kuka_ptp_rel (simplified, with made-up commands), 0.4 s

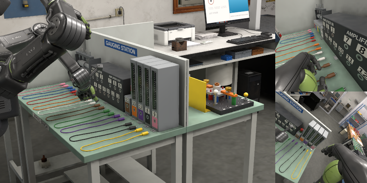R joints 142 50 -78 120 111 -105 75, 302 -168 440, 0 0 -100, 100 0 0, 96, tips 15 -12 123, 21 106 124, 4 106 125, -13 107 122, -28 104 102. L joints 100 16 -127 96 -115 90 3, 541 163 54, 48 0 -88, -4 -100 -2, 9, tips 18 -30 106, 18 -64 108, 6 -44 74, -10 -40 66, -21 -39 59. Torso joints 380. Base. Camera -267 -1538 710, 50 81 -31, 85 -53 -3

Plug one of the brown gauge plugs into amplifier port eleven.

R: PTP_REL {A1 -0.06, A2 -0.05, A3 -0.04, A4 -0.07, A5 -0.07, A6 0.02, A7 -0.05}
L: PTP_REL {A1 -1.38, A2 -0.52, A3 -0.55, A4 -2.33, A5 -0.80, A6 -1.26, A7 -0.65}
L: GRIP(9.4)
